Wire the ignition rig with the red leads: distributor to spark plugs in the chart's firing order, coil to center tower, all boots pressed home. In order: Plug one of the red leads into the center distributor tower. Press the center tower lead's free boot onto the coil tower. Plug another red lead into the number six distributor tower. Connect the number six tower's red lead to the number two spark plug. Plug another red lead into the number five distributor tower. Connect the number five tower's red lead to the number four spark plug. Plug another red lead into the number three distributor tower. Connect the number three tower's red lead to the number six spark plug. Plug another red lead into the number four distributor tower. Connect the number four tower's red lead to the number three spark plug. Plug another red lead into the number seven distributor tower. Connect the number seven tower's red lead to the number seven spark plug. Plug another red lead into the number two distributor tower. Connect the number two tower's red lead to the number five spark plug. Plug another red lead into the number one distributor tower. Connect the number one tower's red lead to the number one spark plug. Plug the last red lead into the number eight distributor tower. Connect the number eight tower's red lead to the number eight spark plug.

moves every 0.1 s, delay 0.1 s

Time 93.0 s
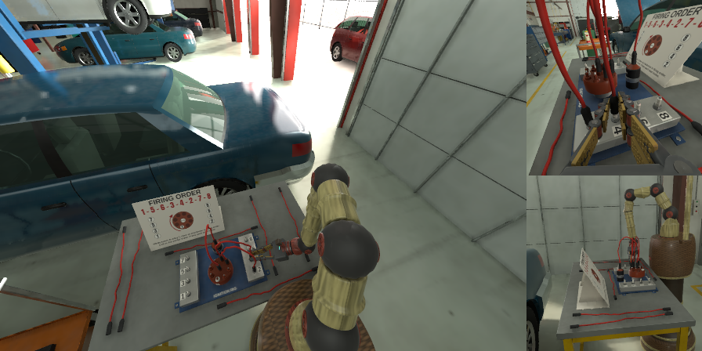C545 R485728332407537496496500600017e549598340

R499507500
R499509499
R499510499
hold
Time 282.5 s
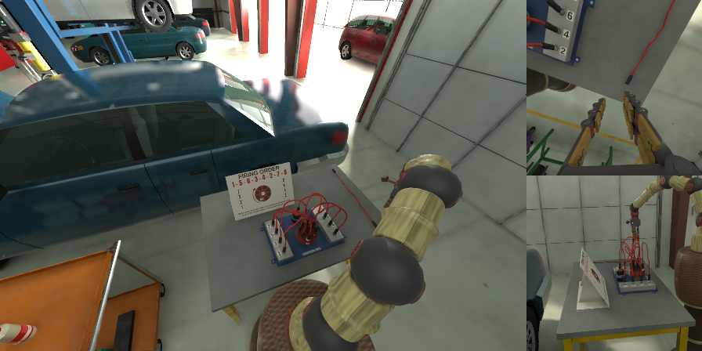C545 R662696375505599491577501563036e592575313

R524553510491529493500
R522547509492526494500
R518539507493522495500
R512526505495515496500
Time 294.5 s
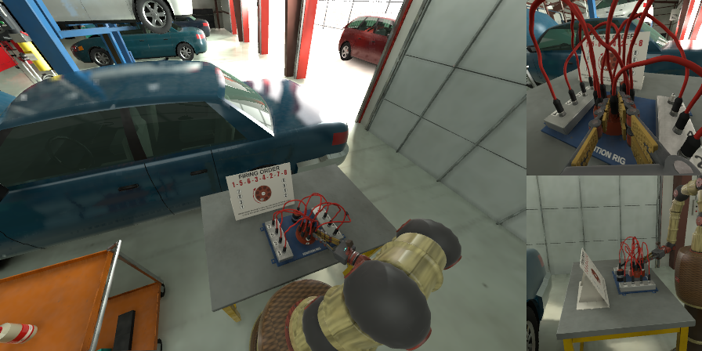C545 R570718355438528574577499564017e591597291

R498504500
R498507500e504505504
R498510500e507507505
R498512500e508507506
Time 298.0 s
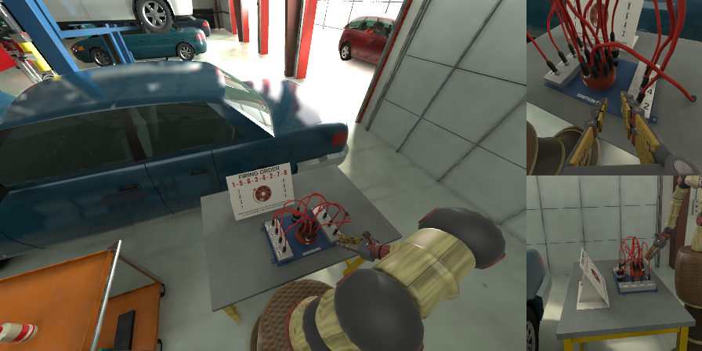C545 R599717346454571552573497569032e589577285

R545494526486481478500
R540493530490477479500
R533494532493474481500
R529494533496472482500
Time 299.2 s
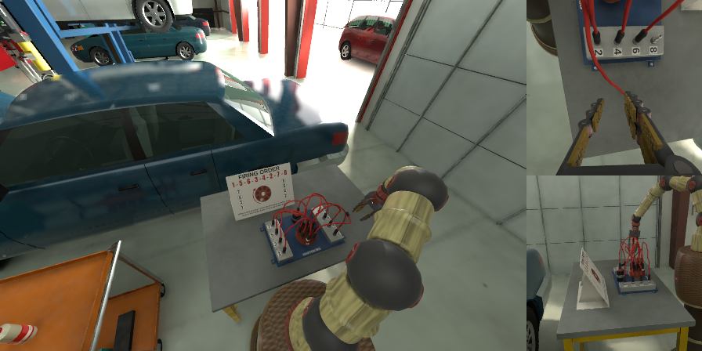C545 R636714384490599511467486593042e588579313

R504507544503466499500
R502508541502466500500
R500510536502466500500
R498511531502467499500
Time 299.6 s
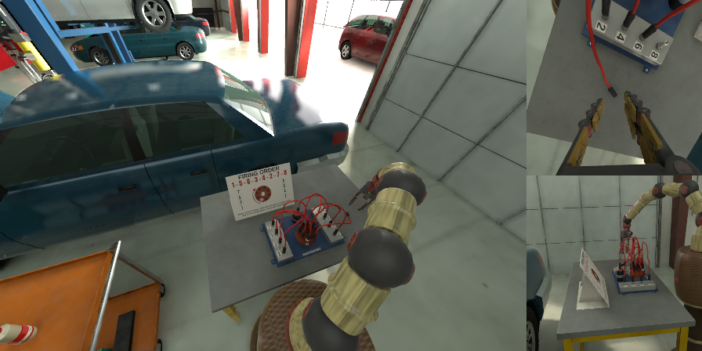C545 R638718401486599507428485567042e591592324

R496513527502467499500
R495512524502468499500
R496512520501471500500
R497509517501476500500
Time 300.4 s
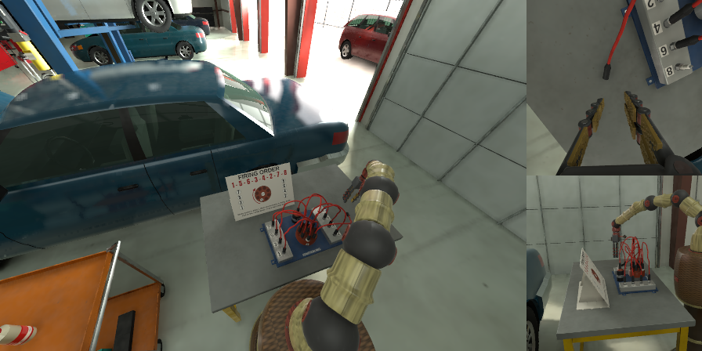C545 R637726416484599498401485506042e593613338

hold
hold
hold
R500501494501502499500
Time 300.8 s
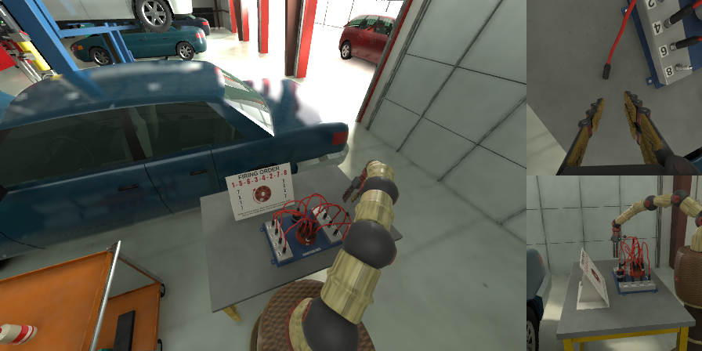C545 R637726417484599499401484506042e593613339

R500504488502505499500
R500509477503510499500
R500512469504514498500
R500517465505516497500
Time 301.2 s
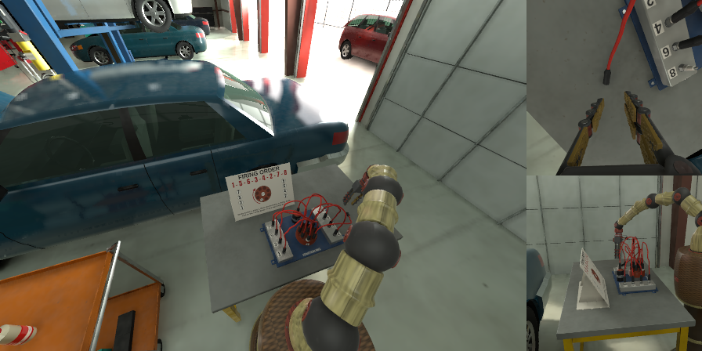C545 R637730411485599503402485515042e593609335

R500518467505516497500
R499519476503512498500
R499519486501507499500
R498518495500503499500
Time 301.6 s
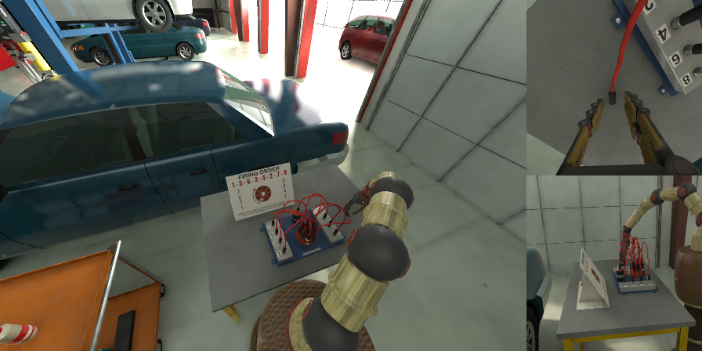C545 R637738401490599511406487533042e593603329

R498516499
R498511500
R498506499
R499501499
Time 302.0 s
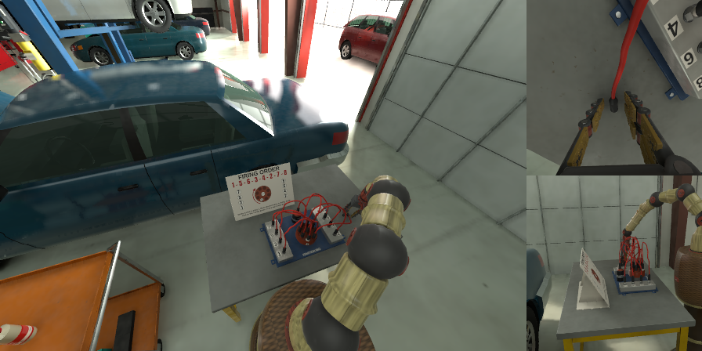C545 R636744400491599511407488534042e593607329

hold
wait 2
R499498499500500500460
R499497499500500500460
R499497498500500500460
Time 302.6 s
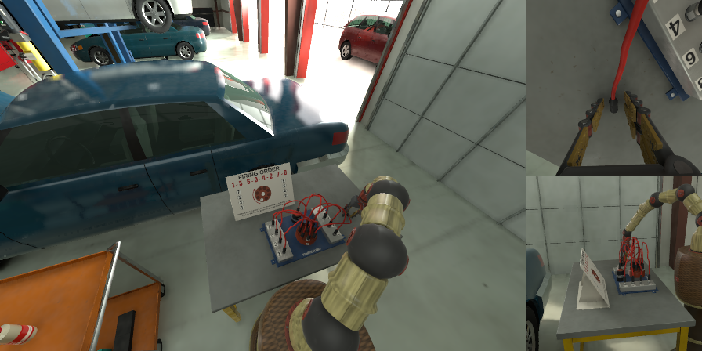C545 R636745401491599511407488534042e593607330

hold
R499498498501500500462
hold
Re498511500
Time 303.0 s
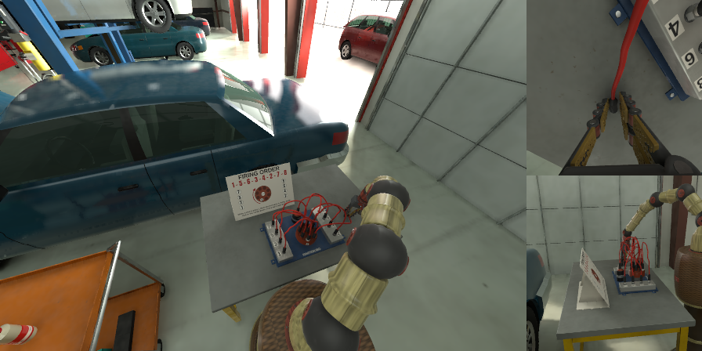C545 R636745400491599511407488534018e593607329

hold
hold
hold
R500497499
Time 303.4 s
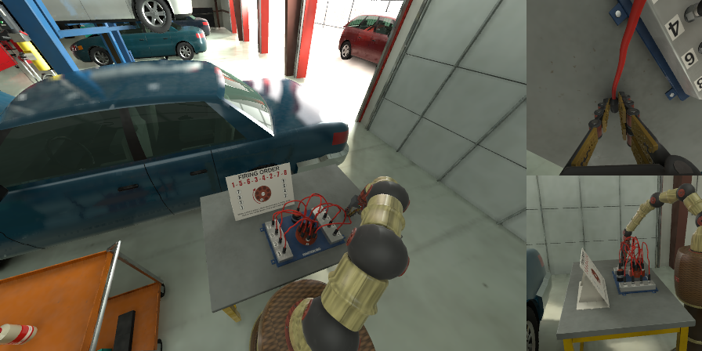C545 R636745401491599511407488534017e593608329

R500488499
R500479499
R499473499
R499474498
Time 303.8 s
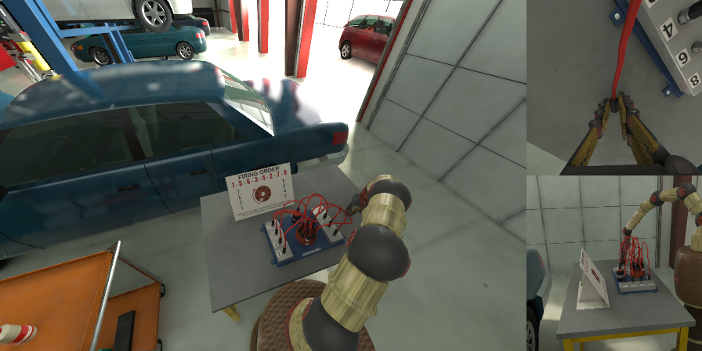C545 R636740401491599512407488534017e592605328

R499483498
hold
R499499498
hold
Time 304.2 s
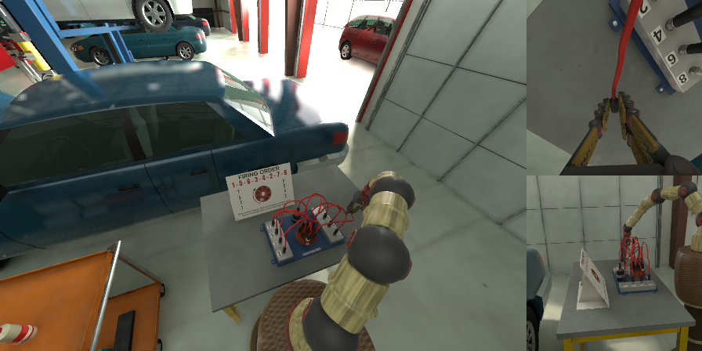C545 R636735401491599511407488534017e591601327

hold
hold
hold
R499497499
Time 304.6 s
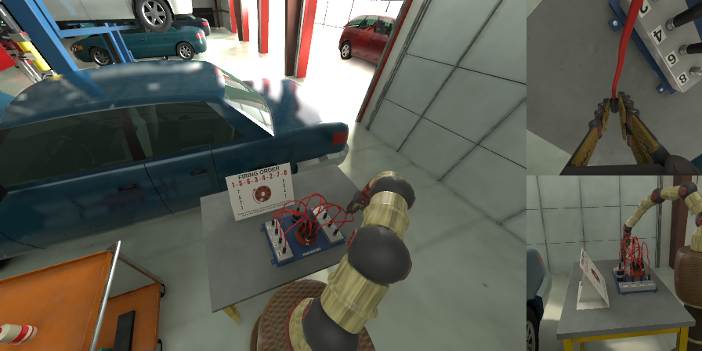C545 R636735400491599512407488534017e591601327

hold
hold
R499498498
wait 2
R498493498499501500500
R497487498497503500500
R495477498495505501500
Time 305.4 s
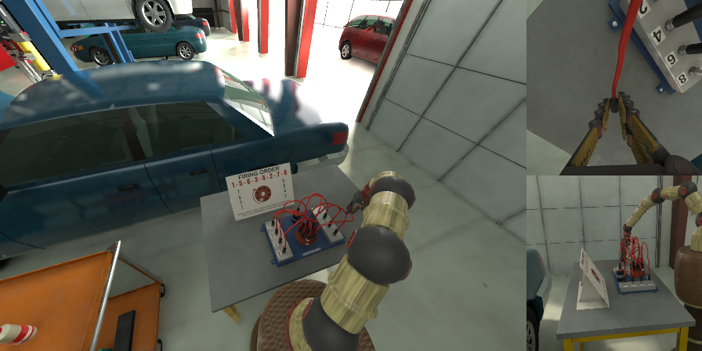C545 R636734400491599511407488535017e591600327

R492468497492508502500
R491457496490511503500
R489451496488513505500
R488447496487514506500e498493507
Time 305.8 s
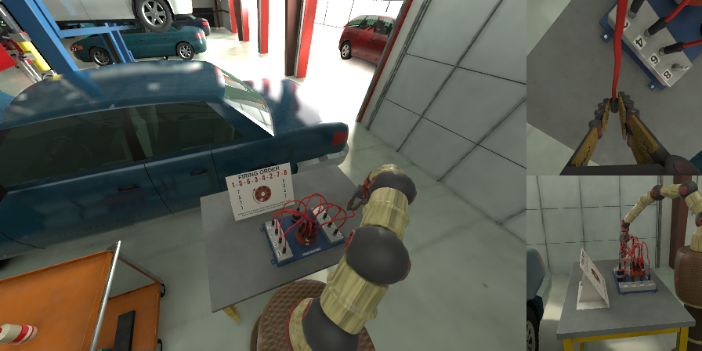C545 R633723399490599503411490545017e589594327

R488447496487514506500e499495507
R488448495487515507500e501498508
R487448497488515508500
R483453501488515509500
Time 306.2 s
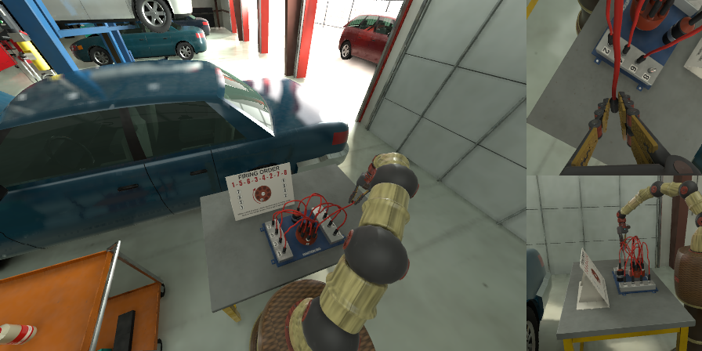C545 R629703398481598489423492563017e587589328

R478459505489515509500
R472467511489516509500
R468476515490516510500
R466488516491516511500
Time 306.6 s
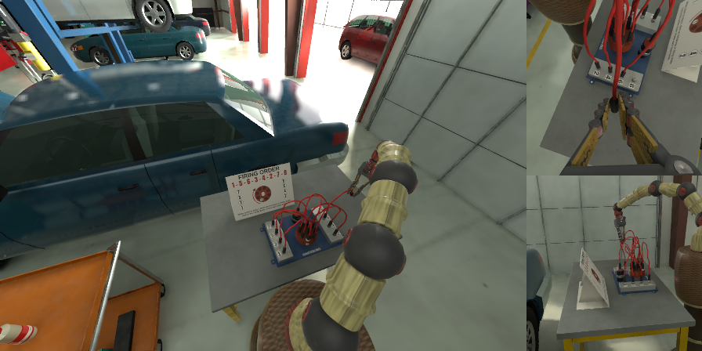C545 R621686401467592480439495579017e587588332

R467499515492516512500
R468510512492516513500
R470519511493516513500
R472525508494516513500
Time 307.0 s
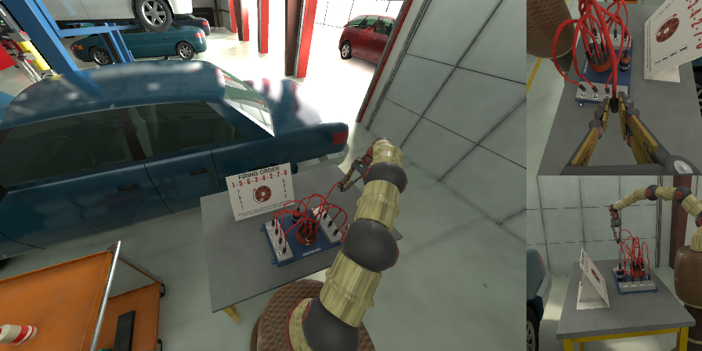C545 R609685407449583478457498590017e589596337

R474528506495516514500
R477532499496515514500
R482537493497515514500
R486540487497514513500
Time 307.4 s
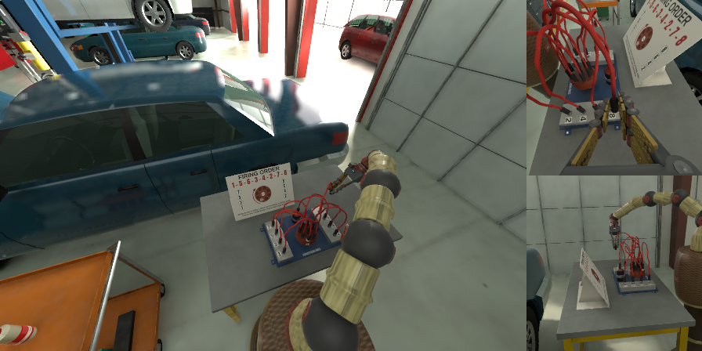C545 R599697410431571484477500597017e592607340

R489540484498512512500
R490534485499509509500
R491526488500506506500
R491514493500503503500
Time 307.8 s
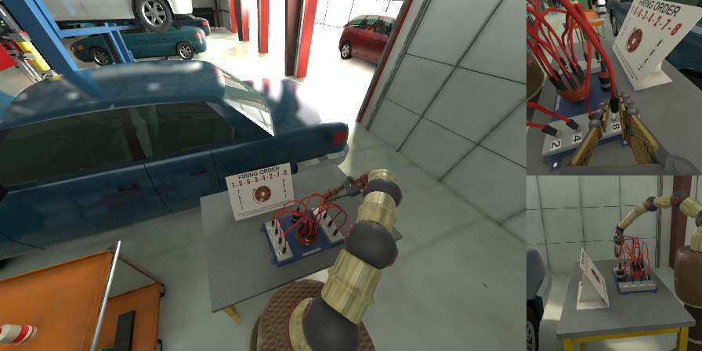C545 R594713406419558494493500600017e596615338

R493507496
hold
hold
hold
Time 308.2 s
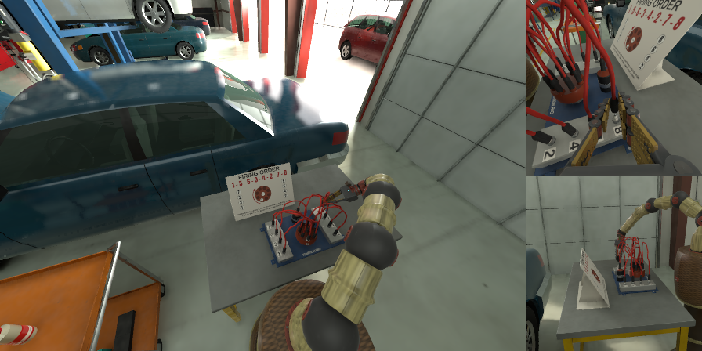C545 R592717404417556496496500600017e597617337

hold
hold
R497506499500500498500
R496514500501500497500
R496516499
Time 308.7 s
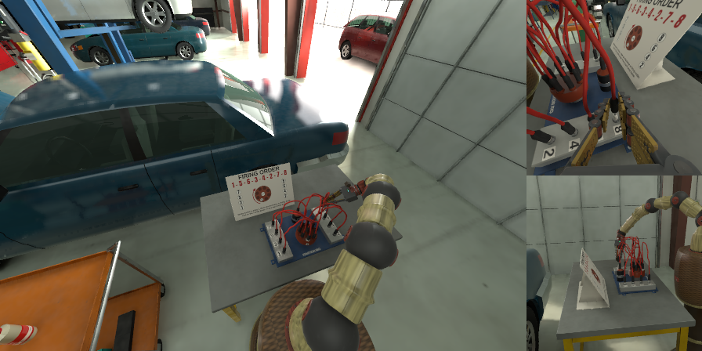C545 R591719404418557496496500600017e597618338

R498512499
R499508498
R499507498
R499506499
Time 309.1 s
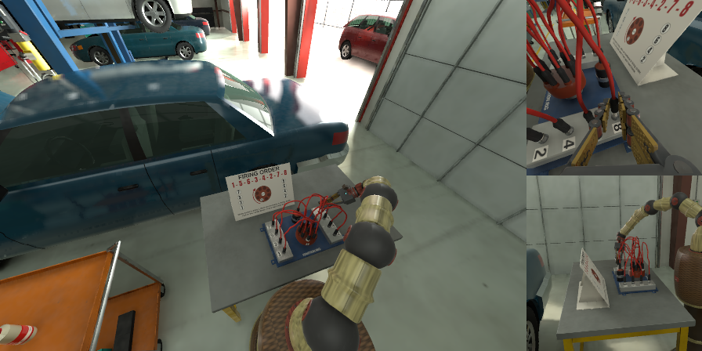C545 R591725404419558497496500600017e597621338

R499505499
R499502499
hold
hold
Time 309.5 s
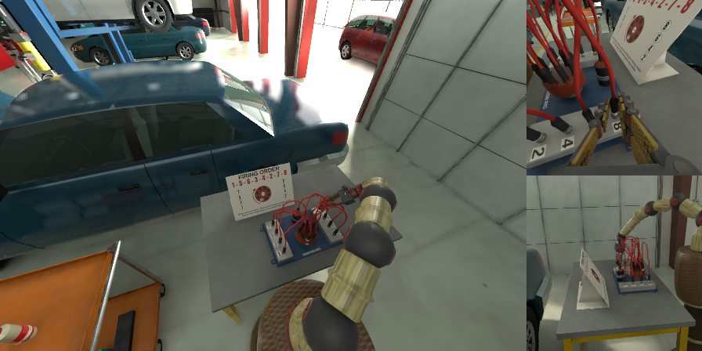C545 R591726405419558497496500600017e597623339

R498502499
R498504499
R498507499
R498508499
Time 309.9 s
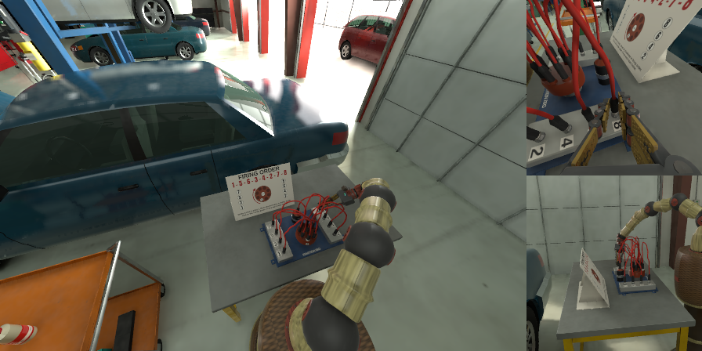C545 R591728405419558497496500600017e597624339

R498510499
R498511499
R498508499
hold
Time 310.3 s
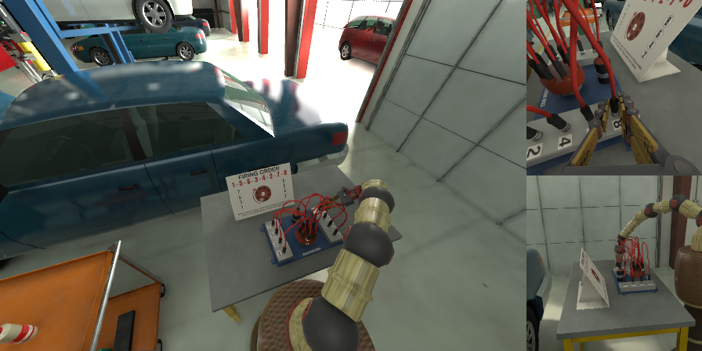C545 R591729406418557496495500600017e598627341

R498506499500501498500
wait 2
R499501499
R499497498
R499496498
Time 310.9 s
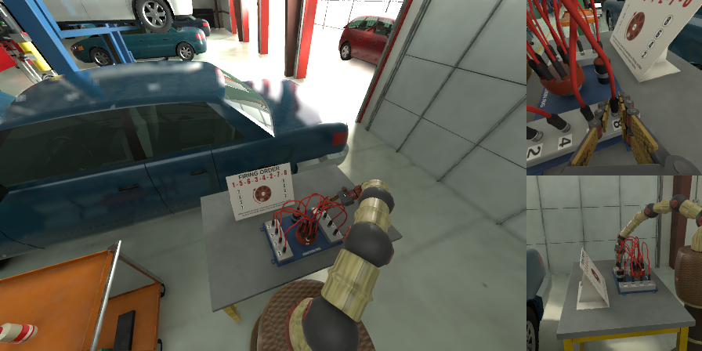C545 R592729406418557497496500600017e598627341

hold
hold
R500497498
R500498498500500500510
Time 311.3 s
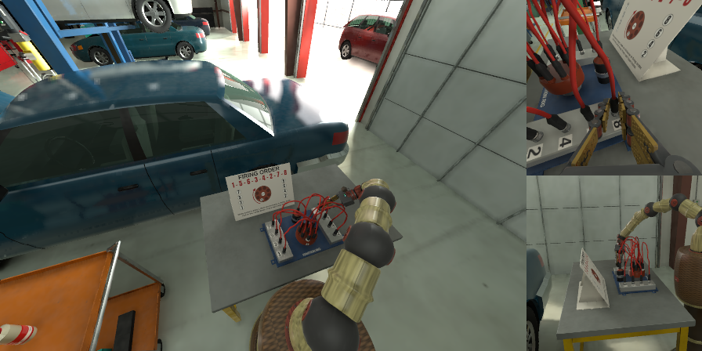C545 R591729404419558497496500600017e597624339

R500498498500500500509
hold
hold
hold
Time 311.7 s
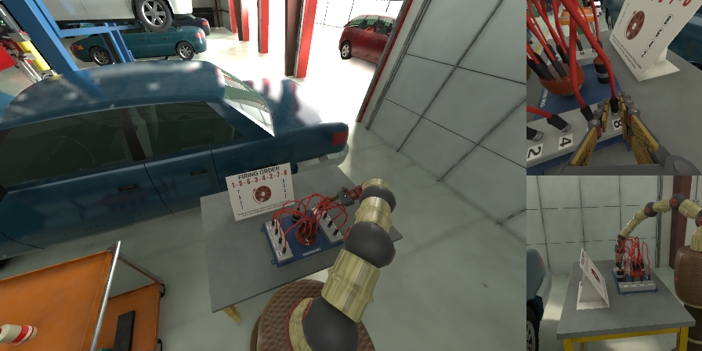C545 R591729404419558497496500600021e597625339

hold
R499498499
R501497499
R504495499
R509490499
